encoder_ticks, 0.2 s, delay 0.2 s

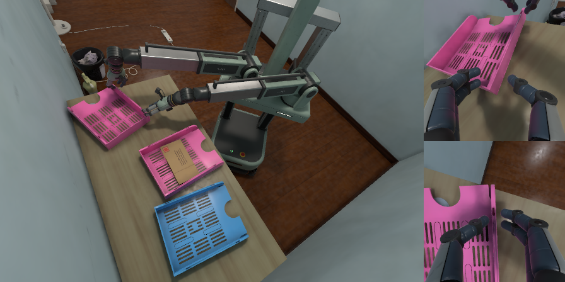R joints 59 98 251 -16 -87 145, 354 -817 83, -13 -30 -94, -91 42 -1, 19, tips 0 -18 144, 12 19 146, -12 19 146. L joints -58 91 256 26 -42 34, 442 -600 80, 15 -79 -59, -95 6 -32, 46, tips 0 32 145, 12 -31 146, -12 -31 146. Torso joints 457. Camera 1017 -233 894, -52 0 -85, -25 96 15
2725,3167,251,1869,1060,3697,19,0,-18,144,12,19,146,-12,19,146,1385,3081,256,2343,1571,2434,46,0,32,145,12,-31,146,-12,-31,146,457

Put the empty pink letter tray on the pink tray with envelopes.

2733,3133,254,1868,1094,3700,23,0,-21,145,12,20,147,-12,20,147,1360,3048,273,2316,1614,2459,48,0,32,145,12,-32,146,-12,-32,146,457
